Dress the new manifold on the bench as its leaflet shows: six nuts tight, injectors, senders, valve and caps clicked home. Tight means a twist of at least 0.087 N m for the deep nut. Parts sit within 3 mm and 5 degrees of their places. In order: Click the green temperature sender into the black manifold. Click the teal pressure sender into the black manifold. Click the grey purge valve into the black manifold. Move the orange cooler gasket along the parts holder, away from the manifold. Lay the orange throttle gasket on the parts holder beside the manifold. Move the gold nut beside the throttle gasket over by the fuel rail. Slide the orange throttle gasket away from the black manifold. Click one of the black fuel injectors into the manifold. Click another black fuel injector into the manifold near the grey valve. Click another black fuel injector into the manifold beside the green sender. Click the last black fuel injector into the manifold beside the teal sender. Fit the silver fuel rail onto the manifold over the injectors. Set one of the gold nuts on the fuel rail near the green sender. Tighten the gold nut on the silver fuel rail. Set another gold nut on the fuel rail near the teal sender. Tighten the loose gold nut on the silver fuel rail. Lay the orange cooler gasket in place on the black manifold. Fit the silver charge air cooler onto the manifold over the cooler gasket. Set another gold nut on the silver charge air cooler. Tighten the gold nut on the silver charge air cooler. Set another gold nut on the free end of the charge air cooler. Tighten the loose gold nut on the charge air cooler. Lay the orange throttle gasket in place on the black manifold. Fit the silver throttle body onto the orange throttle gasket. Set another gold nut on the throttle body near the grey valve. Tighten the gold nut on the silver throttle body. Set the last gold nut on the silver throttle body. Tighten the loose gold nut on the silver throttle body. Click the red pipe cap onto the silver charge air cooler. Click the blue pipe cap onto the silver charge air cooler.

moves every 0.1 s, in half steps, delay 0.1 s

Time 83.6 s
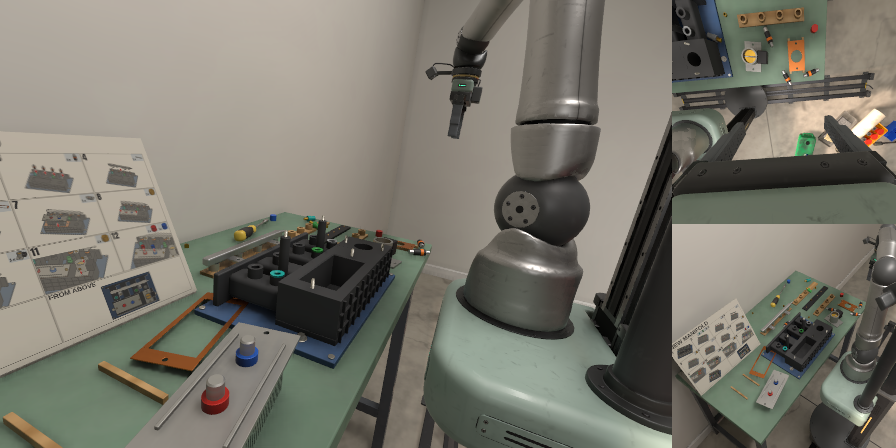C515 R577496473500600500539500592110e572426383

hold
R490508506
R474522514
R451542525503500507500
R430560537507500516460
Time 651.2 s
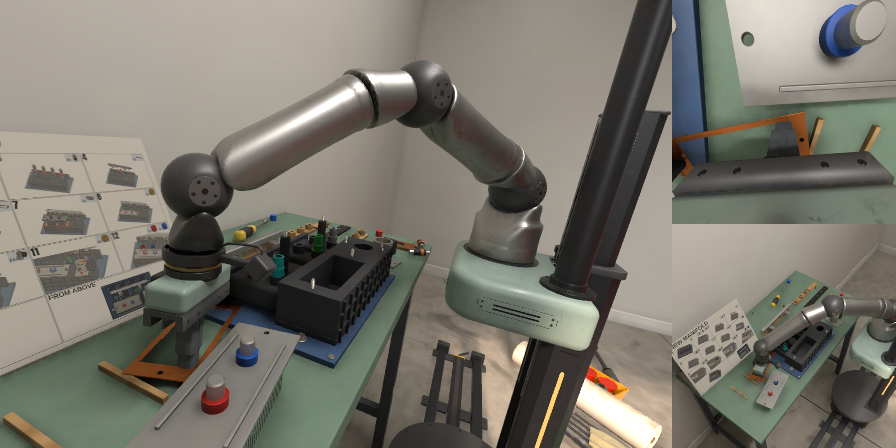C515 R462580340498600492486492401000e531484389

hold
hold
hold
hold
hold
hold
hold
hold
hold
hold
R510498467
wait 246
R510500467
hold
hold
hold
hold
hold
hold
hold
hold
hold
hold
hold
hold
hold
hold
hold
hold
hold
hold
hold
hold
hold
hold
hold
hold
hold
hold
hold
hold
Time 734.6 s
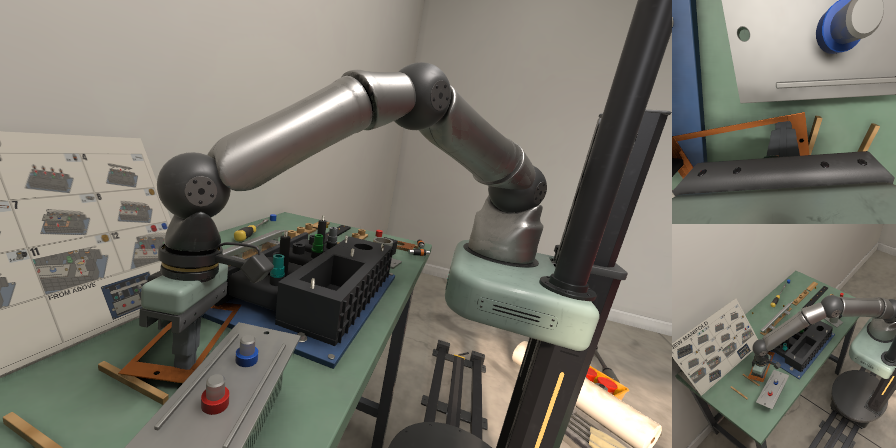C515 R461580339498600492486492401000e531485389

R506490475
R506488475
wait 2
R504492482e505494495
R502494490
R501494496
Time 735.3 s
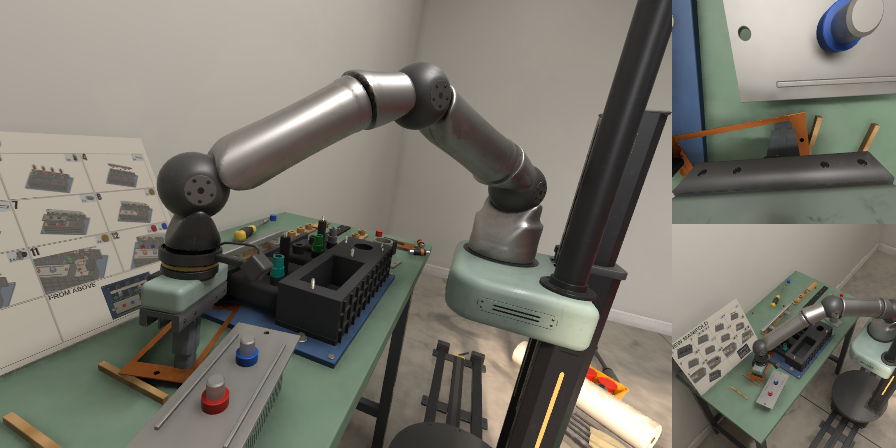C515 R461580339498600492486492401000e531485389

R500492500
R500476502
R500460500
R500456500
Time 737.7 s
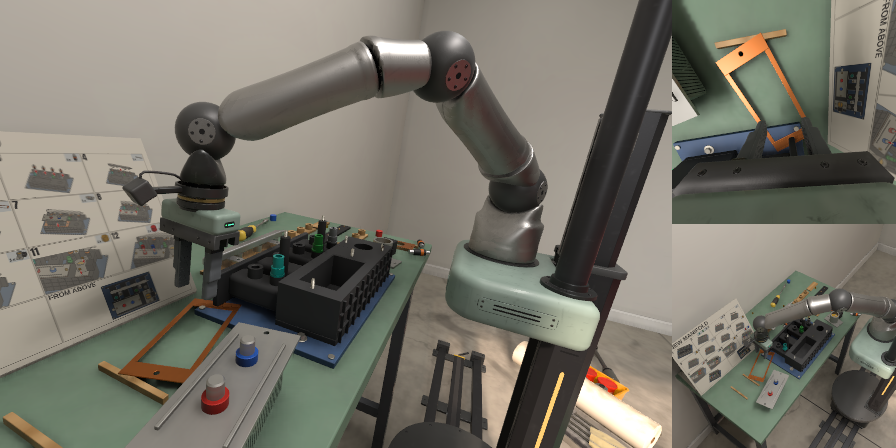C515 R454566365496600496416498554048e538473389

R487510536499590498500
R490514535500588500500e499516485
R490520533500582500500e500520484
R492524525500560500500e496520489
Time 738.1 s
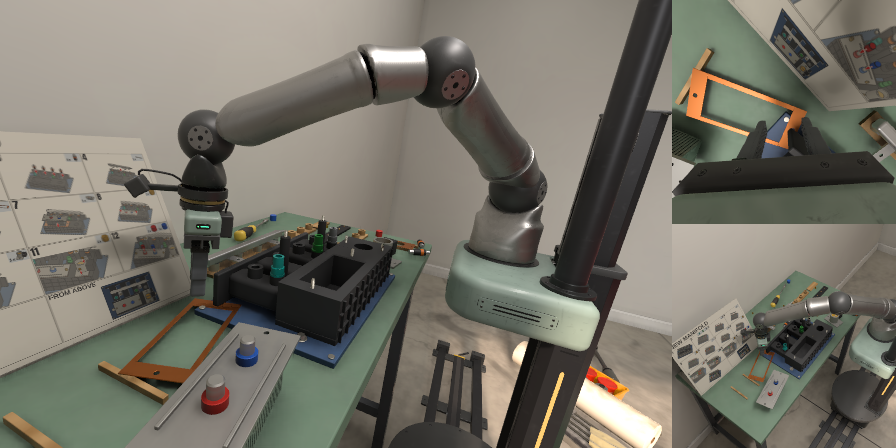C515 R452569373495600499468499595048e538476387

R496524518500536500500
R498516508500518500500
hold
hold
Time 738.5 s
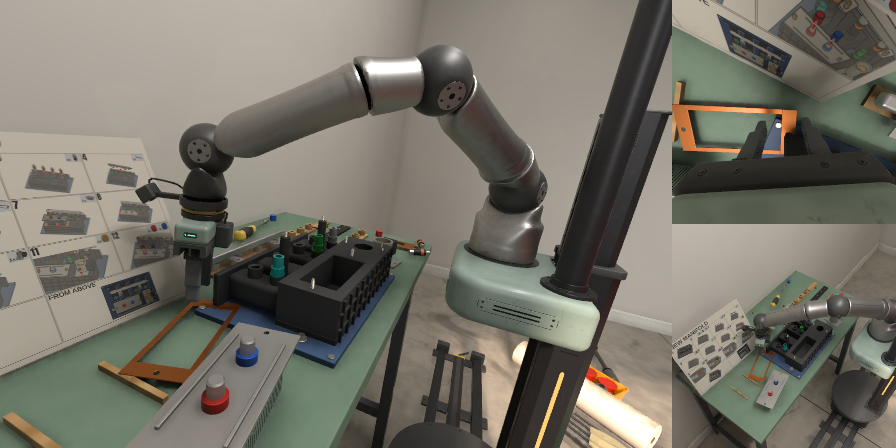C515 R451573376495600500493500600048e537479385

hold
R500510500
R502520500
R502524500
R500524500
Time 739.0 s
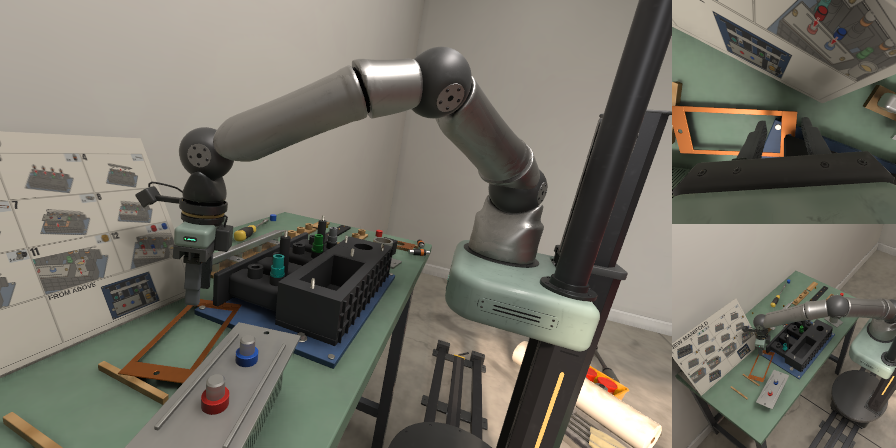C515 R451575376495600500492500600048e536480385

R500522500498500501500
R500518498
R500510500
hold
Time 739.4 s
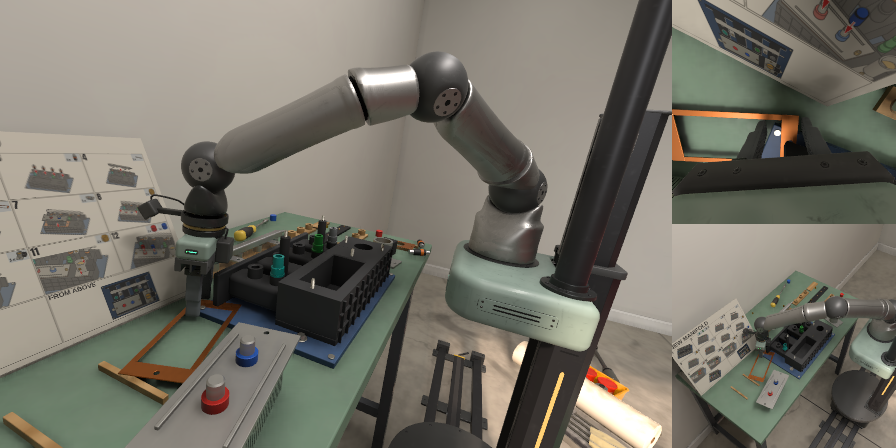C515 R451579376494600499492501600048e535482385

hold
hold
R500500500500500500460
R500500500500500500460
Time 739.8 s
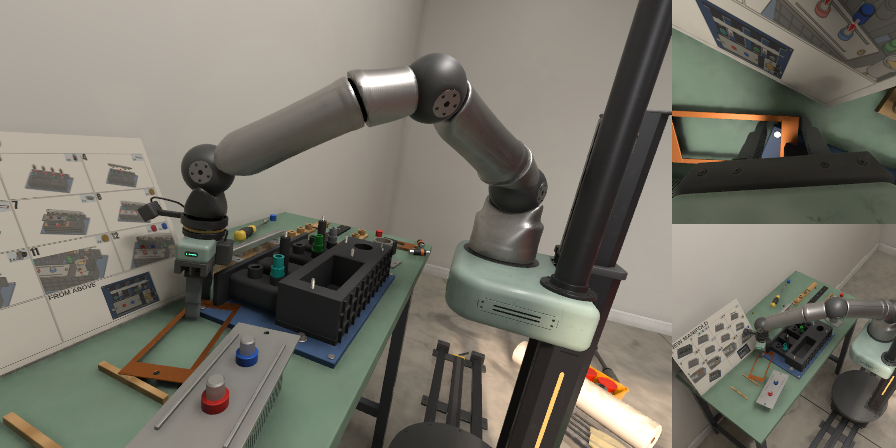C515 R451580376494600499492501600048e535482385

R500500500500500500460
R500500498500498500460
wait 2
R500500500
hold
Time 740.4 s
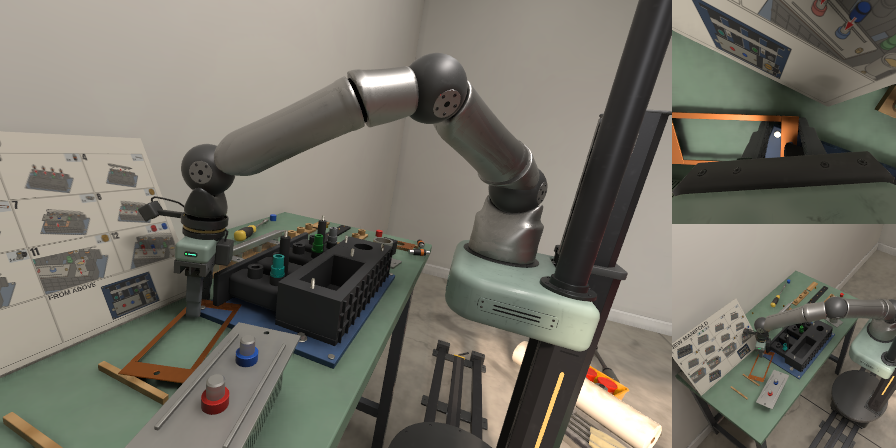C515 R451580376494600499494501600040e535482385

hold
hold
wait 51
R494500499
R490500498
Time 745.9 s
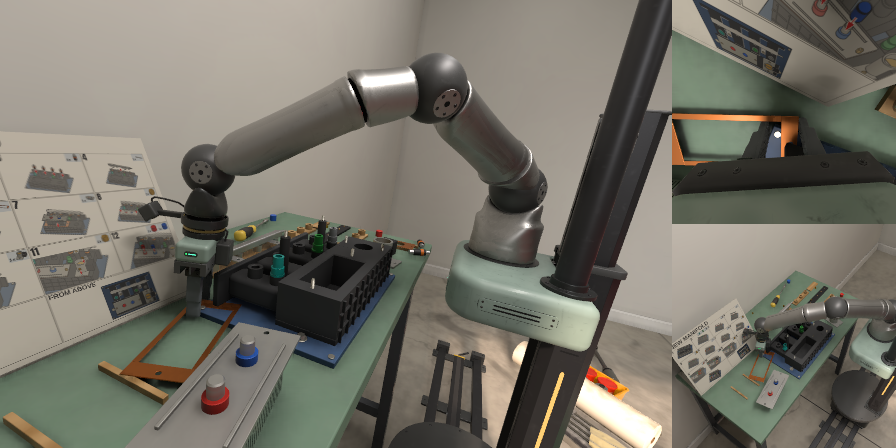C515 R451580376494600499494501600039e535482385

R484500496502496500500
R481500495
R481500495499496504500
hold
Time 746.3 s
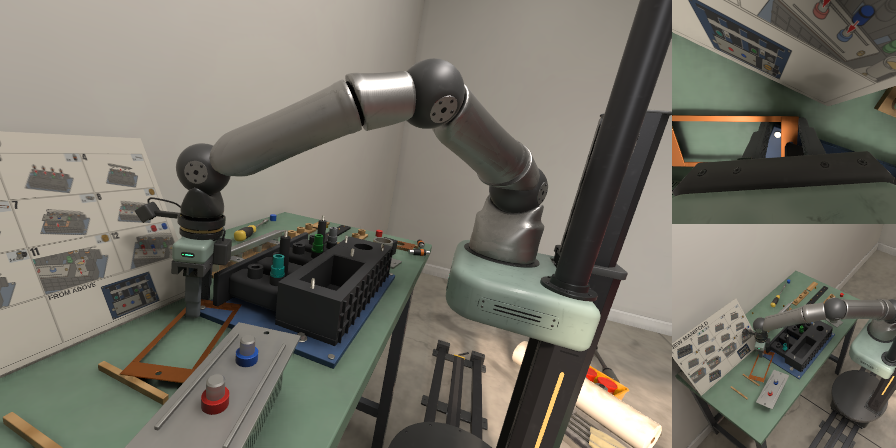C515 R451580376497600500495499600039e534484385

hold
hold
hold
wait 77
R479500493
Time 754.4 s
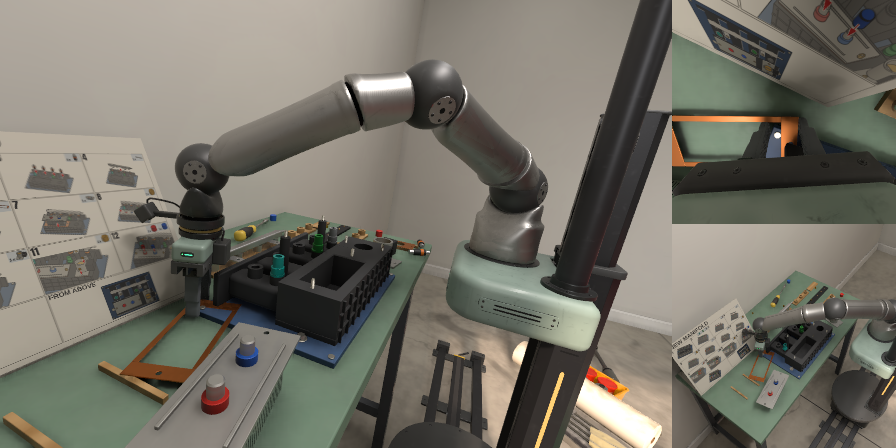C515 R451580376497600500494500600039e534484385

R477500493
hold
hold
hold
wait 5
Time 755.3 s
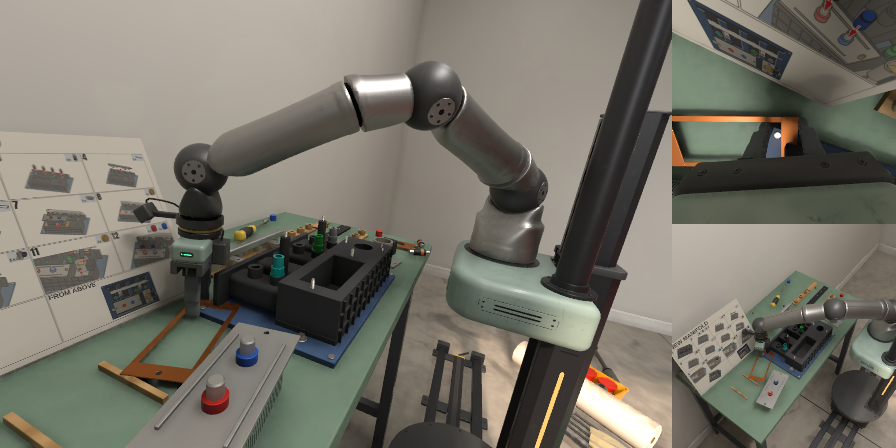C515 R451580376498600500494500600039e533485386

hold
hold
hold
hold
hold
hold
hold
hold
hold
hold
hold
hold
hold
hold
hold
hold
hold
hold
hold
hold
hold
hold
hold
hold
R477500493
hold
hold
hold
hold
hold
hold
hold
hold
hold
hold
hold
hold
hold
hold
hold
hold
hold
hold
hold
hold
hold
hold
hold
hold
hold
hold
hold
hold
hold
hold
hold
hold
hold
hold
hold
hold
hold
hold
hold
hold
hold
hold
hold
hold
hold
hold
hold
hold
R477500493498496508500
hold
R475500492
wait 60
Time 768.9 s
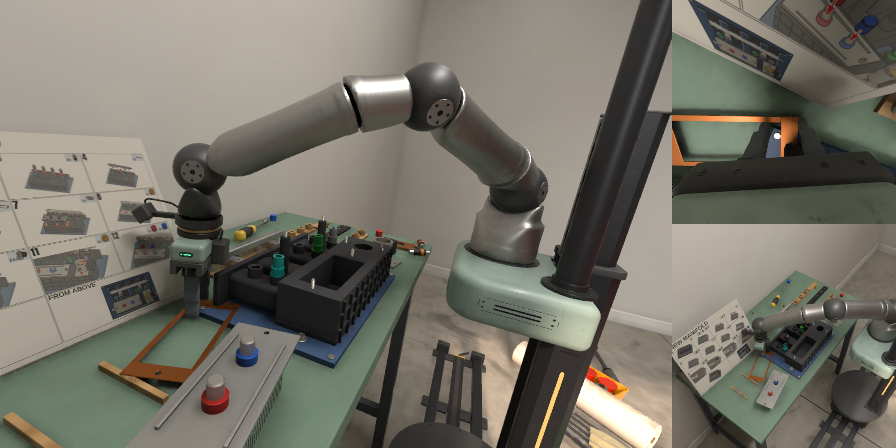C515 R450580376498600500493499600039e533485386

hold
hold
hold
hold
hold
hold
hold
hold
hold
hold
hold
hold
hold
hold
hold
hold
hold
hold
hold
hold
hold
hold
hold
hold
hold
hold
hold
hold
hold
hold
hold
hold
hold
hold
hold
hold
hold
hold
hold
hold
hold
hold
hold
hold
hold
hold
hold
R475500494
hold
hold
hold
hold
hold
R474500496
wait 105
R475500494
hold
